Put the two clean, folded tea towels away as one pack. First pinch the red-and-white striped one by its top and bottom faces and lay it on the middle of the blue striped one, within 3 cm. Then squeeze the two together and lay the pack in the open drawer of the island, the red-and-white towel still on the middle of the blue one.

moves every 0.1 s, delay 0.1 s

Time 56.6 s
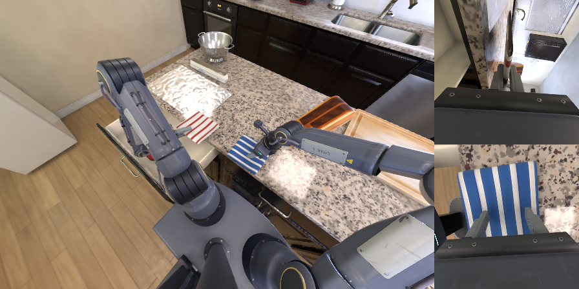C559 R543649334473594522565500576068e599554266 L468641362586511549508401509011e437560341

R469502515501501501500 L471497518499499501500
R458501520 L482498511
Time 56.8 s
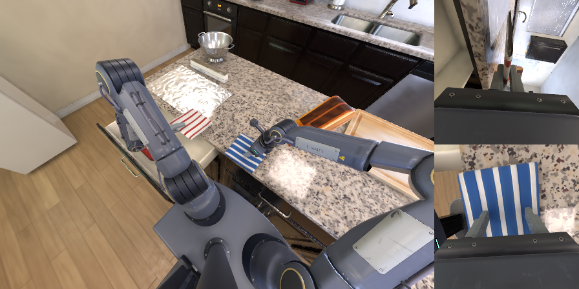C559 R538650337473594523565500576068e596555269 L460641367586513550508401510011e437560341

R453501522501501501500 L491498504500500500500
R452501523501501501500e463507528
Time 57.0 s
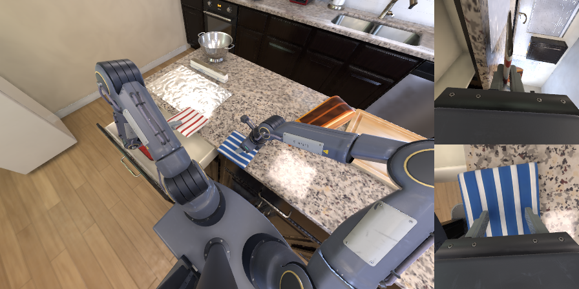C559 R528650342473593523565500576068e591556275 L457641369586513550509401510011e436561341

R452501523501502501500e461509526
R451501523501502501500e461512524
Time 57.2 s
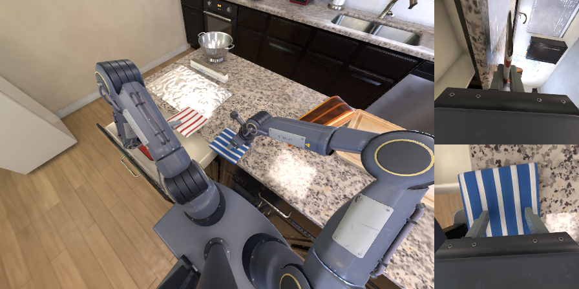C559 R518650347472593524566500575068e583558281 L456641369586513550509401511011e436561341

R453501522501501501500e462514522
R455501521501501502500e464515520
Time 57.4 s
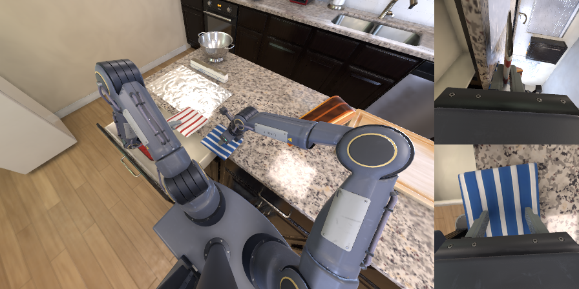C560 R508650353472593525567500574068e575560286 L456640369586513550509401511011e436561341

R465502516
R478502509
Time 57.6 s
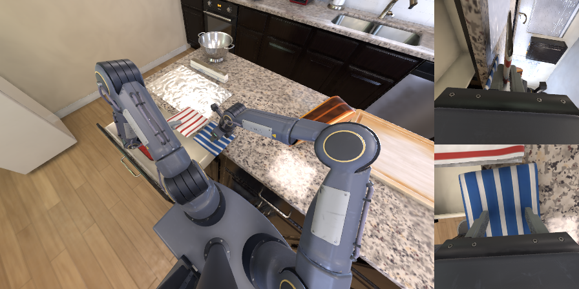C560 R499650357471592526568500574068e567563290 L457641369586513550509401511011e436561341

R489502504 L501499499
hold
